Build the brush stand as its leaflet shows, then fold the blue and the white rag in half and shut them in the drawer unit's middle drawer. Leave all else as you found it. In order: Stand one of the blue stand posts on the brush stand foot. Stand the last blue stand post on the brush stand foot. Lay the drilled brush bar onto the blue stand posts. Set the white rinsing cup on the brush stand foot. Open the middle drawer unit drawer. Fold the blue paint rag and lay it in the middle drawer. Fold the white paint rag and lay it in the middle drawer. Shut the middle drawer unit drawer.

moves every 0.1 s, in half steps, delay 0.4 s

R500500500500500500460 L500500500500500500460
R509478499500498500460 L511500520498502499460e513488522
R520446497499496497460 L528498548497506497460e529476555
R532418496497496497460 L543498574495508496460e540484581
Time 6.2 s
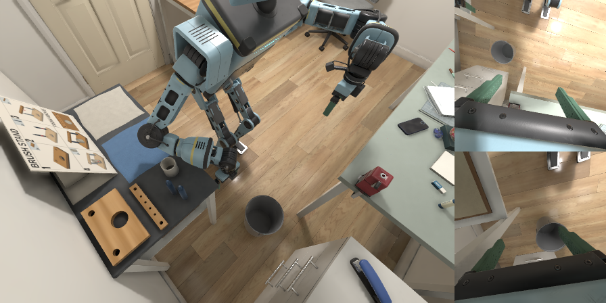C561 R511742346500600500570500571110e437674365 L611652385500600500571500571110e643615453

R536406495497496497471 L549500587495510496469
R539400494497494497500 L552500590495510496500
R538402496497494497500 L552500590495510496500
R539400494497494497500e533474444 L551498592495510496500
R540400497497494497500e535450430 L553500593495510496500
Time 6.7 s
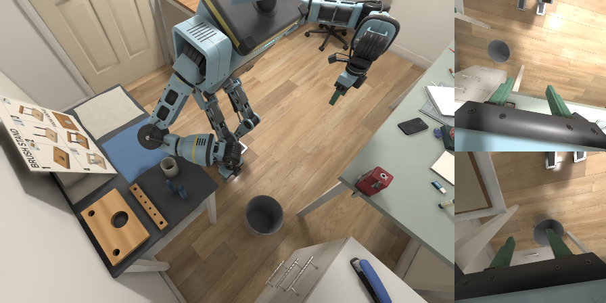C561 R516729345502600499569500573058e439672362 L618652397503600497574500568059e649612463

R538400496497494497500e536440433 L552500590495510496500
R538400496497492497500e542438439 L551500588495510496500
R538400496497492497500e544440445 L543502576497508497500
R538400496498494495500e547442452 L530500553499506497500
R538400496498494495500e548438457 L517500528499504497500
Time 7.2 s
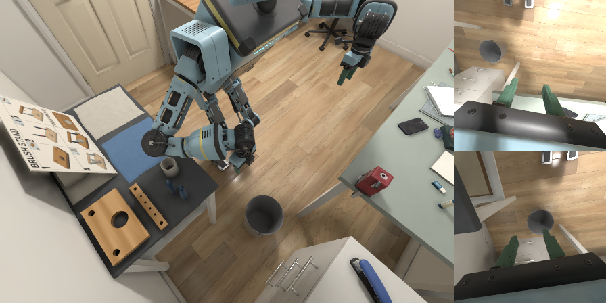C561 R526702344505600496564500577050e447666349 L632652422506599491580500560049e657615493

R538400496497494497500e551434460
R538400496497494497500e551432465
R540404497500494496500e551428471 L500502500
R534418496499494497500e537434478
R523438496497496497500e522448487
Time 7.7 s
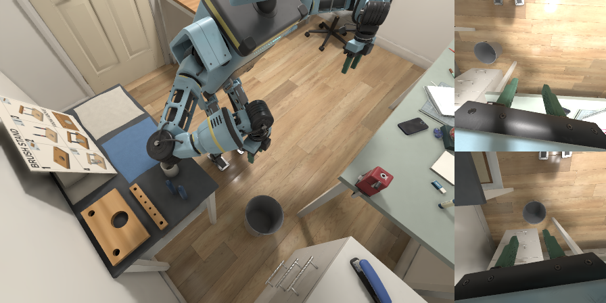C561 R537674343509599493559500580050e459649334 L641652437509599487584500555049e655617516

R512464498499498497500e513470494 L500500500
Re507490499
R502498501
hold
hold
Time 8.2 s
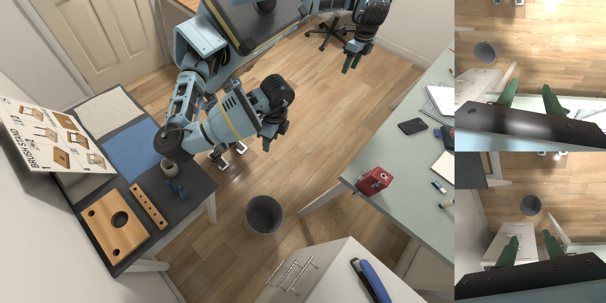C561 R545653342512599491556500583050e471632327 L641652437509599488583500555049e655617516

R500508500e504516500 L500506500e500520496
R501524498e511544500 L500522500501500503500e506560485
R501540498e518566499 L500538500e506592479
R500544500e518572499 L501546498e505600476
R500538500e514558497 L500540500e505590478
R500526500e508536497 L500526500e502572479
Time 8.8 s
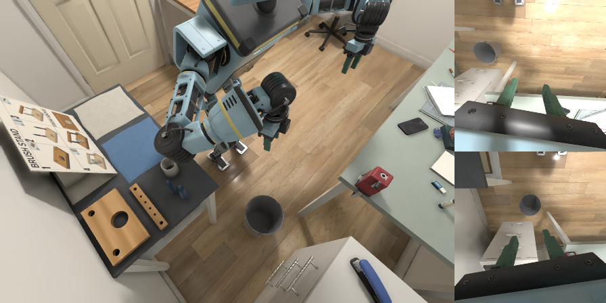C561 R545652342513599492556500583050e472632327 L641652437509599487583500555049e655618515

L500510500499500497500e499546480
Le499520491
hold
hold
B500500498
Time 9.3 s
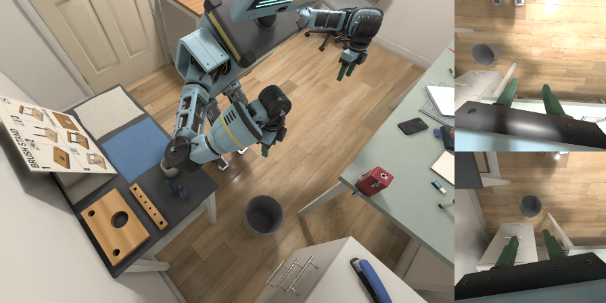C561 R545663342512599492555500583050e475647327 L641663437507599488584500555049e657642510

B501500494
L500500500 B503499487
B505498480
B506498473
B507498467
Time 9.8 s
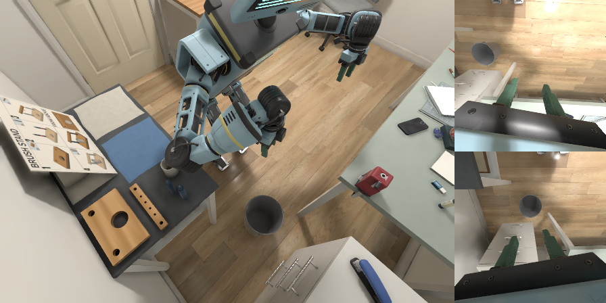C561 R545663342512599492556500583050e475648327 L640663436508599487584500555049e657645508

B509497461
B510496455
B512496448
B513496443
B513495438
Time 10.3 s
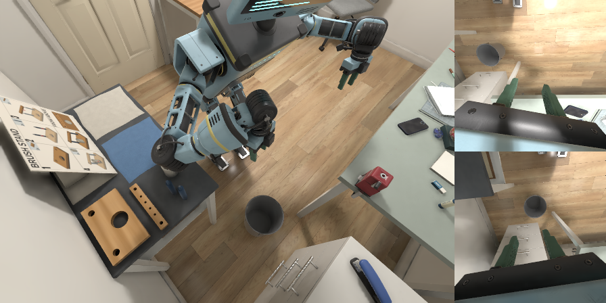C561 R534663337512599490564500577050e465648328 L638663422507599487589500546049e661645494

B514495434
B515494431
B516494427
B517494423
B517494421
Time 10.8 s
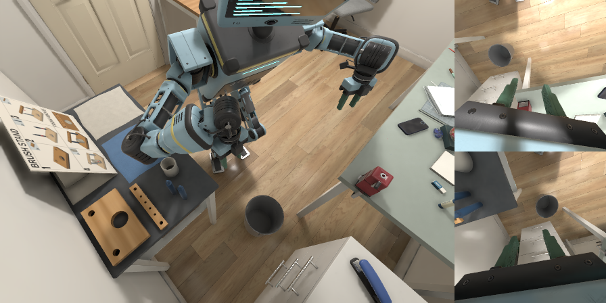C561 R509663329509599488578500562050e440648335 L629663390504599486596500526049e666645458

B518493419
B518493418
B518493417
B518493416
B518493417
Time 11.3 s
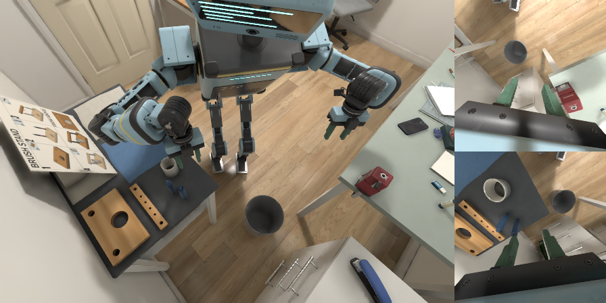C561 R473663328506599486593500537050e410648353 L606663352500599485600500498049e661645407

B518493417
B518493419
B517494421
B517494424
B516494427
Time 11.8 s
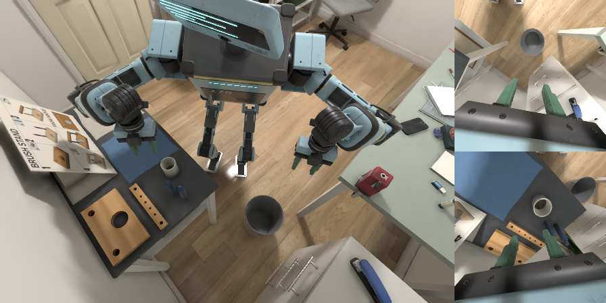C561 R435663338501599485600500506050e383648382 L569663320495599486594500466049e639645355

B515494430
B514495434
B514495439
B513496444
B511496449
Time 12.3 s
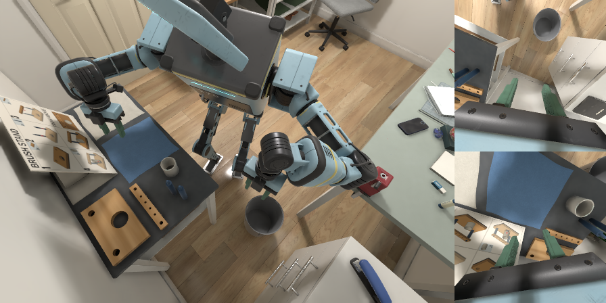C561 R405663358497599485597500477050e367648415 L527663301491599488580500441049e604645314

B510496455
B509497461
B507498467
B505498473
B504499480
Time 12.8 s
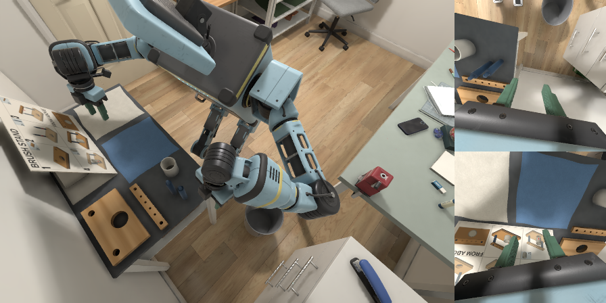C561 R387663378494599487590500456050e363648443 L494663296489599490566500424049e570645291

B503499487
R500500500 B502500494
hold
hold
hold
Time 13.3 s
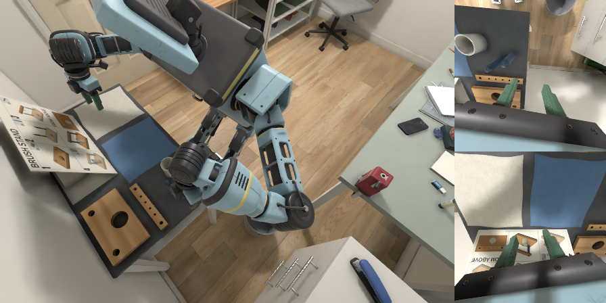C561 R380663389492599487585500447050e363648458 L477663297488599491557500418049e550645283

hold
hold
E512507
E538521
E570538
E595550
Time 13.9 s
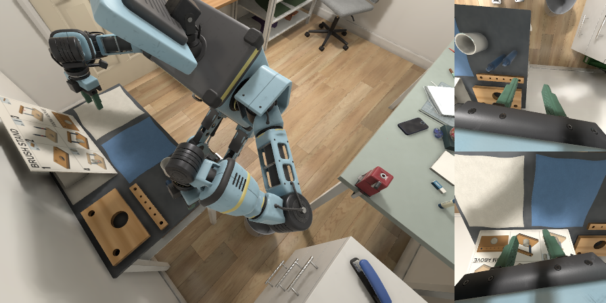C561 R379663390492599487584500446050e363648459 L477663297488599491557500418049e549645282

E601554
E586546
E555530
hold
hold
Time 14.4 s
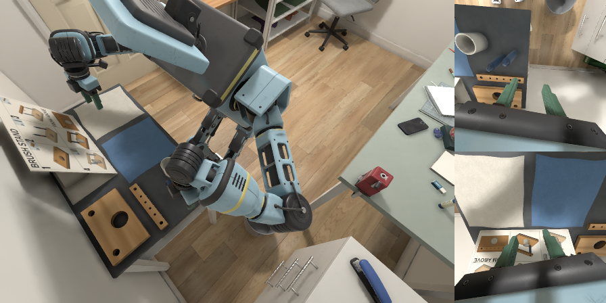C561 R379663390492599487584500446050e363648460 L476663296488599491557500418049e549645282

hold
hold
hold
hold
L477510519500512503500e486492498
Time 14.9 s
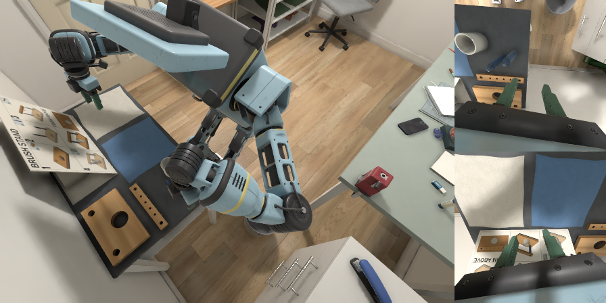C561 R379663390492599487584500446050e363648459 L476663296488599491557500418049e549645282

L453522541498524504500e467484494
L438530554498532504500e457478491
L433532557499536506500e447486494
L433530557497536507500e437504498
L439530553497532507500e438516502
L458530537499522506500
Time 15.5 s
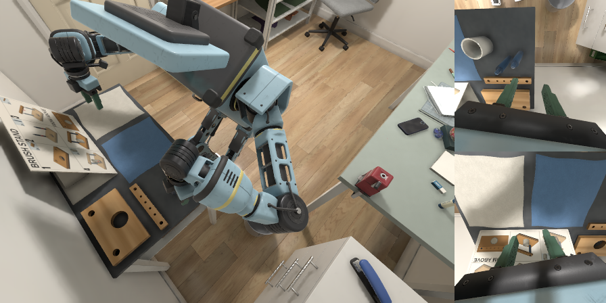C561 R380663390492599487584500446050e363647460 L470666302485599492547500412049e545643281

L478528518500512503500
L493516507
hold
hold
hold
